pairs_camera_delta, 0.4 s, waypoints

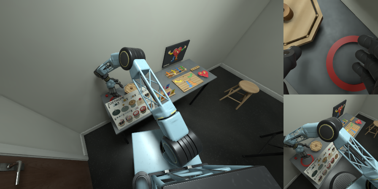R -243 -34 1029, 48 61 62, -26 78 -57, 103, tips 0 -68 177, 30 57 178, 0 58 179, -30 57 178. Camera 918, 0 -59 -81

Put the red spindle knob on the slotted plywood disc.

position x=-60 y=+14 z=+2 rotation rx=+4.5 ry=+1.2 rz=+20.4 grip=-30 thumb thumb_x=+0 thumb_y=+15 thumb_z=+0 index index_x=+0 index_y=-19 index_z=+0 middle middle_x=+0 middle_y=-18 middle_z=+0 ring ring_x=+0 ring_y=-19 ring_z=+0
